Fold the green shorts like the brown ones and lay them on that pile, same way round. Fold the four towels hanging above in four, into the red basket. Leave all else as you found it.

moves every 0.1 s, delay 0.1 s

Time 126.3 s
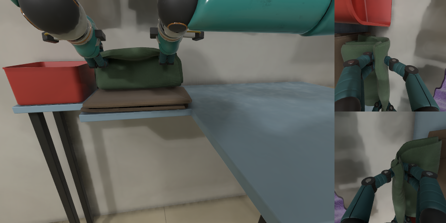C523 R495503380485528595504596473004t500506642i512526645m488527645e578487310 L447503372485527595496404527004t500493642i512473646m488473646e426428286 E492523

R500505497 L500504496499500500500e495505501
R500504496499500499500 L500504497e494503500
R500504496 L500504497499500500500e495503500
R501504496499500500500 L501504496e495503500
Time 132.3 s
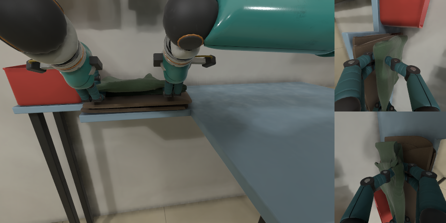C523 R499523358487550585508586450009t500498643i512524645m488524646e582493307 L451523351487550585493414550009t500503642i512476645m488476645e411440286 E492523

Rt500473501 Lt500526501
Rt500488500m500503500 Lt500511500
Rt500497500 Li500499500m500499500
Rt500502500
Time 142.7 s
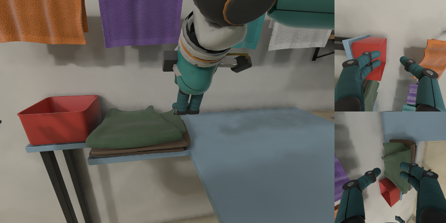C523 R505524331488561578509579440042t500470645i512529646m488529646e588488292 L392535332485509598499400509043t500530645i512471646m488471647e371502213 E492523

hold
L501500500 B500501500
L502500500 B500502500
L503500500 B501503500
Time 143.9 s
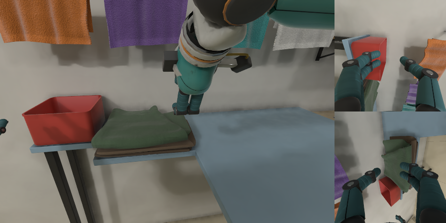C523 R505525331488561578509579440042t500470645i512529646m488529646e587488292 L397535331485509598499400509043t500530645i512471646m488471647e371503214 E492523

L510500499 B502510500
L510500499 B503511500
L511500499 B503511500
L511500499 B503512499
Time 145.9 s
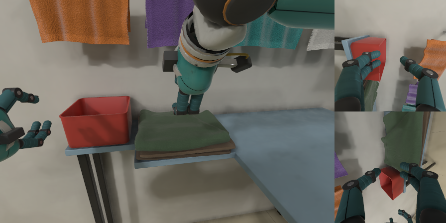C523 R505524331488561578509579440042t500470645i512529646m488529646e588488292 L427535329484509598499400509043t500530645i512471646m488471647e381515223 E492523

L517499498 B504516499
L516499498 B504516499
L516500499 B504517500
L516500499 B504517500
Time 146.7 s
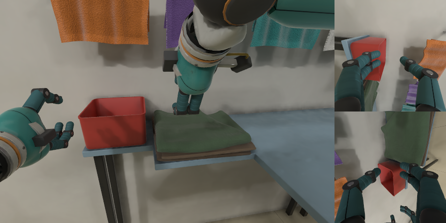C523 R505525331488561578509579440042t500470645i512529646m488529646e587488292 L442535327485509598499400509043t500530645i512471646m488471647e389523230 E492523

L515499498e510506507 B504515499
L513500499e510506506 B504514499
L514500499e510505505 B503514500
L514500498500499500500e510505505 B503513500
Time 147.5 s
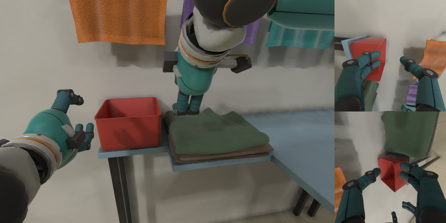C523 R505525331488561578509579440042t500470645i512529646m488529646e587488292 L454536326484509598499400509043t500530645i512471646m488471647e398528234 E492523

L510500499 B502510500
L508500499 B502509500
L509499499 B502509500
L509499499 B502508500
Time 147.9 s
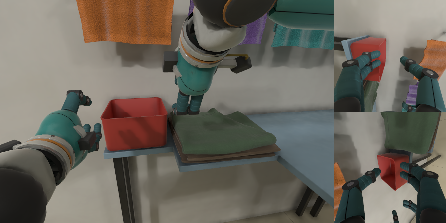C523 R505525331488561578509579440042t500470645i512529646m488529646e588488292 L457536326484509598499400509043t500530645i512471646m488471647e401529235 E492523

L507500500 B502507499
L506500499 B502506499
L506500499 B501506500
L505500500 B501505500
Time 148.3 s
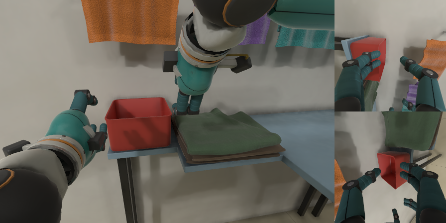C523 R505525331488561578509579440042t500470645i512529646m488529646e588488292 L460535325484509598499400509043t500530645i512471646m488471647e403530237 E492523

L503500500 B501504500
L503500500 B501503500
hold
L502500499 B500501500
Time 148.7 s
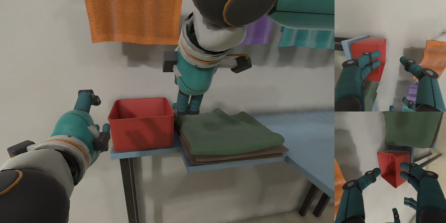C523 R505525331488561578509579440042t500470645i512529646m488529646e588488292 L462535325484509598499400509043t500530645i512471646m488471647e405531237 E492523

L501500499
hold
hold
Rt500498500i500501500m500501500 Lt500501500i500499500m500499500
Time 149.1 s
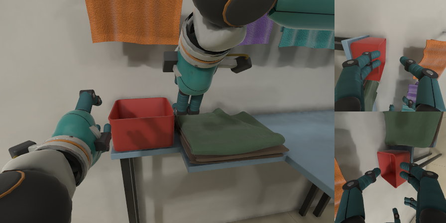C523 R505525331488561578509579440042t500470645i512529646m488529646e588488292 L463535325484509598499400509043t500530645i512471646m488471647e405531237 E492523

R500500502503500500500t500496500i500504500m500504500 L500498502502500500500t500504500i500496500m500496500
R500500504506500501500 L499496504504500501500
R499500505508500501500 L499495506505500501500
R500500505510500501500 L499495507505500501500
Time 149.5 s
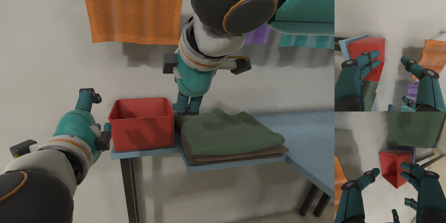C523 R505525332487558581509582443047t500467645i512532646m488532646e588489292 L462534326484506598499400506048t500533645i512468646m488468647e405531237 E492523

R500500506511500502500 L499494507506500501500
R500499507511500502500 L498494508506500501500
R500498509512500502500 L498493509507500501500
R499498510513500501500 L498492510508500501500
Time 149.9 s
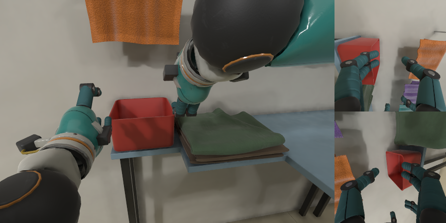C523 R505524335486544589506590456049t500466645i512533646m488533646e588491291 L462532329484497599501400497050t500534645i512467646m488467646e405530238 E492523

R499498511514500502500 L498491511508500501500
R500497511515500502500 L498490512508500501500
R500497512516500502500 L498490512509499501500
R499496513516500502500 L498490512509499502500
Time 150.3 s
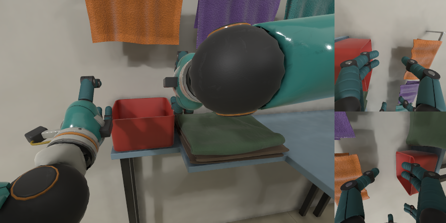C523 R505522339484524596503597476049t500466645i512533646m488533646e588495290 L461527334484485598502401485050t500534645i512467646m488467646e406529240 E492523

R500495513516500502500 L497490513509500502500
R500495514516500502500 L497489514509500501500
R499495515516500502500 L497489514509500501500
R499494515516500502500 L497489514509500502500
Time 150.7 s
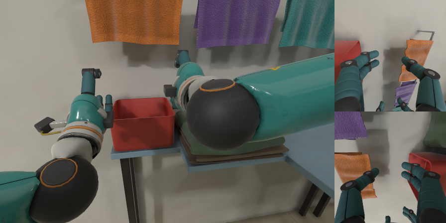C523 R504519346484497599499600503049t500466645i512533646m488533646e585500289 L459522341484469594505405470050t500534645i512467646m488467646e409528245 E492523

R499494514516500502500 L498489514509500502500
R499494515516500502500 L498489514509500501500
R499493515515500502500 L497488514508500501500
R499492515515500502500 L497489514508500502500
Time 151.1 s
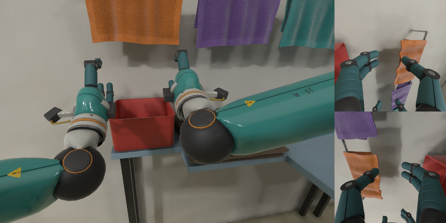C523 R503517352484476596496597524049t500466645i512533646m488533646e582502289 L458517346485458589507409458050t500534645i512467646m488467646e412526248 E492523

R499492515514500502500 L498489514508500502500
R499491515513500502500 L498490514508500501500
R498490514512500502500 L497489513507500501500
R499491514512500502500 L498491512506500501500
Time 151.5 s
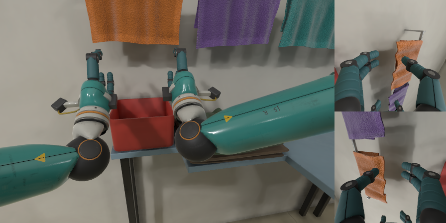C523 R502512358485456588493590544049t500466645i512533646m488533646e576505289 L457511352486447583509415447050t500534645i512467646m488467646e415524252 E492523

R499492513511500502500 L498492511506500501500
R499492512510500501500 L498492511506500501500
R499493511508500501500 L498492509505500501500
R499494509507500501500 L499494507503500500500
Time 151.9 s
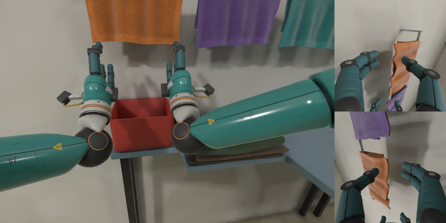C523 R502508364486441580490581558049t500466645i512533646m488533646e569506289 L456507357487438578510421439050t500534645i512467646m488467646e419521256 E492523

R499496505 L499496504502500500500
hold
R500500500500500500500
hold
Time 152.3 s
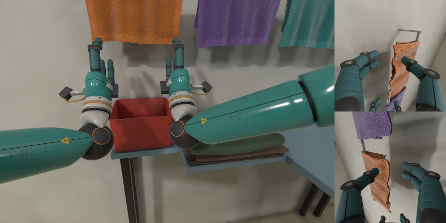C523 R501506366487436576489577563049t500466645i512533646m488533646e566506290 L456505359487436575511424436050t500534645i512467646m488467646e421520258 E492523

hold
R498499503 L499498503
R496496507 L497495506
R495492510 L497491508
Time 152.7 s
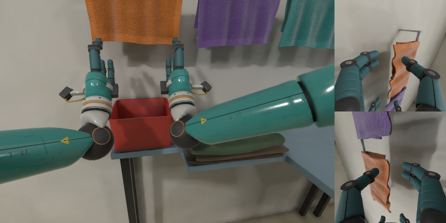C523 R501506367487436575489577563049t500466645i512533646m488533646e564506290 L455505360487436576511423437050t500534645i512467646m488467646e421519259 E492523

R496490510 L496489507
R497488508 L497488506
R497488506 L498488504
R498488504e499491504 L499488503
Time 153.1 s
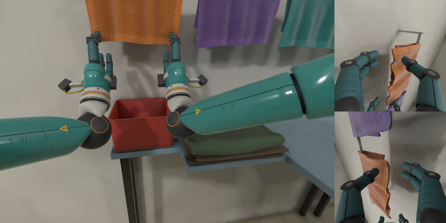C523 R499501371487436575489577563049t500466645i512533646m488533646e562504291 L454500362487436575511423437050t500534645i512467646m488467646e420517260 E492523

R499489502e500491504 L499490502
R500493501 L500494501
hold
hold
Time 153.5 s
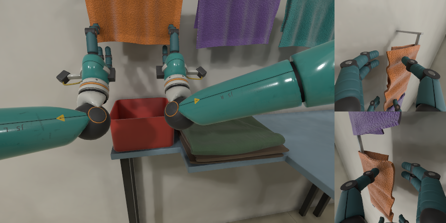C523 R499498372487436575489577563049t500466645i512533646m488533646e563501292 L454497363487436576511423437050t500534645i512467646m488467646e420516260 E492523

hold
Rt500503500i500496500m500496500 Lt500497500i500504500m500504500
Rt500504500m500495500 Lt500496500i500505500m500505500
Rt500504500i500495500 Lt500496500
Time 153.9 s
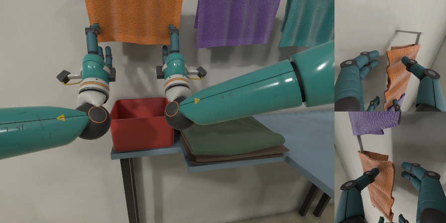C523 R499498372487436575489577563047t500467645i512531646m488531646e563501292 L454497363487436576511423437047t500533645i512469646m488469647e420516260 E492523

Rt500504500i500495500m500495500 Lt500496500i500505500m500505500
Rt500504500i500496500m500495500 Lt500496500i500505500m500505500
Rt500504500i500496500m500495500 Lt500496500i500505500m500505500
Rt500504500i500496500m500495500 Lt500496500i500505500m500505500
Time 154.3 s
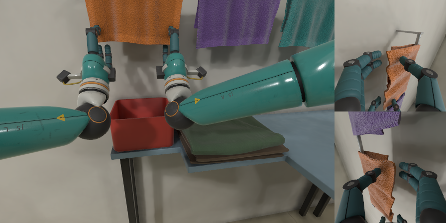C523 R499498372487436575489577563038t500472645i512527646m488526646e563501292 L454497363487436576511423437038t500529645i512474646m488474646e420516260 E492523

Rt500504500i500496500m500496500 Lt500496500i500505500m500505500
Rt500504500i500496500m500495500 Lt500496500i500505500m500505500
Rt500504500i500496500m500496500 Lt500496500i500505500m500505500
Rt500504500i500496500m500496500 Lt500496500i500504500m500505500
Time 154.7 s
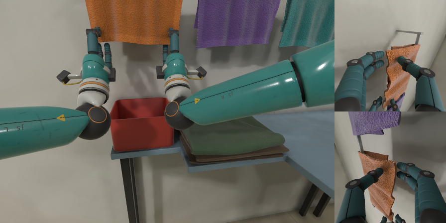C523 R499498372487436575489577563028t500476645i512522646m488521646e563501292 L454497363487436576511423437028t500524645i512479646m488479646e420516260 E492523

Rt500504500i500496500m500496500 Lt500496500i500505500m500505500
Rt500504500i500496500m500496500 Lt500496500i500505500m500505500
Rt500504500i500496500m500496500 Lt500496500m500505500
Rt500504500i500496500m500496500 Lt500496500i500505500m500505500
